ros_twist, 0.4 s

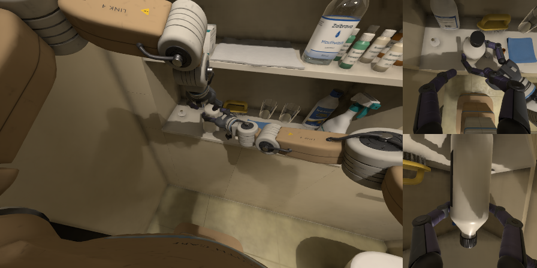R 597 98 126, 71 65 -28, -67 74 0, 62, tips 0 -40 146, 0 39 146. L 512 112 208, 56 -1 -83, 6 -100 5, 52, tips 0 34 146, 0 -34 146. Camera 98 20 524, 65 17 -74, 25 -97 0

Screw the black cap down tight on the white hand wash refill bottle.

right_twist: {linear: {x: -0.144, y: 0.010, z: 0.002}, angular: {x: 0.00, y: 0.00, z: 0.34}}
right_gripper: {position: 0.047}
right_thumb: {thumb_x: 0.000, thumb_y: 0.000, thumb_z: 0.000}
right_index: {index_x: 0.000, index_y: 0.000, index_z: 0.000}
left_twist: {linear: {x: -0.118, y: -0.004, z: 0.039}, angular: {x: -0.20, y: 1.11, z: 0.70}}
left_gripper: {position: 0.052}
left_thumb: {thumb_x: 0.000, thumb_y: 0.000, thumb_z: 0.000}
left_index: {index_x: 0.000, index_y: 0.000, index_z: 0.000}
